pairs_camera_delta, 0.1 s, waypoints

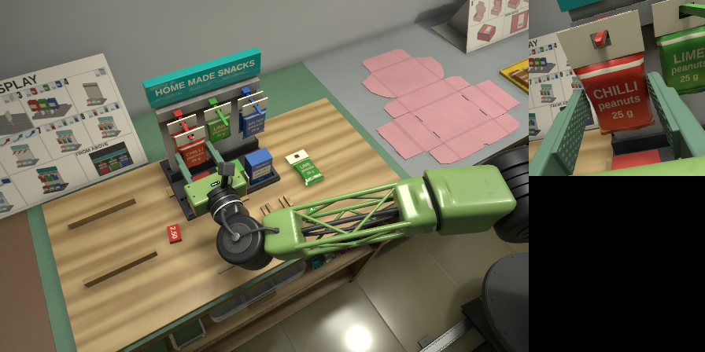R -151 -52 747, -50 -72 49, 87 -39 32, 59. Base. Camera 806, 5 -57 -82

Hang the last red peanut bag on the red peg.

position x=-5 y=-7 z=+5 rotation rx=-1.3 ry=+0.3 rz=-0.6 grip=-6 | base forward=+0 left=+0 turn_left=+0.0
